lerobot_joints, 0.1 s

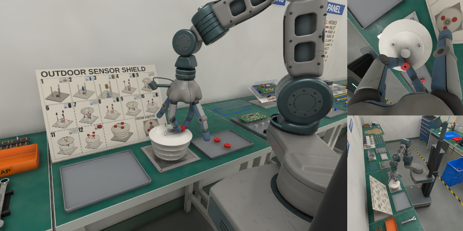R joints 29 -76 6 123 0 51 111, 416 144 114, 0 0 -100, 44 -90 0, 17, tips 0 -18 157, 108 0 151, 0 18 157, -99 0 155. Torso joints 538. Base. Camera -136 396 411, 85 -34 -40, -35 -94 5
{"j1.pos": 28.7, "j2.pos": -75.5, "j3.pos": 5.7, "j4.pos": 123.1, "j5.pos": 0.1, "j6.pos": 51.3, "j7.pos": 110.7, "grip.pos": 11, "thumb_x.pos": 0.0, "thumb_y.pos": -17.6, "thumb_z.pos": 157.0, "index_x.pos": 108.5, "index_y.pos": 0.0, "index_z.pos": 150.6, "middle_x.pos": 0.0, "middle_y.pos": 18.4, "middle_z.pos": 157.4, "ring_x.pos": -98.5, "ring_y.pos": 0.0, "ring_z.pos": 155.4, "t1.pos": 538.0, "forward.pos": 0.0, "left.pos": 0.0, "turn_left.pos": 0.0}

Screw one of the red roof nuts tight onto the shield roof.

{"j1.pos": 28.4, "j2.pos": -75.3, "j3.pos": 5.7, "j4.pos": 123.4, "j5.pos": 0.1, "j6.pos": 51.1, "j7.pos": 113.7, "grip.pos": 2, "thumb_x.pos": 0.0, "thumb_y.pos": -8.5, "thumb_z.pos": 153.2, "index_x.pos": 108.8, "index_y.pos": 0.0, "index_z.pos": 150.4, "middle_x.pos": 0.0, "middle_y.pos": 4.0, "middle_z.pos": 150.5, "ring_x.pos": -98.4, "ring_y.pos": 0.0, "ring_z.pos": 155.5, "t1.pos": 537.9, "forward.pos": 0.0, "left.pos": 0.0, "turn_left.pos": 0.0}
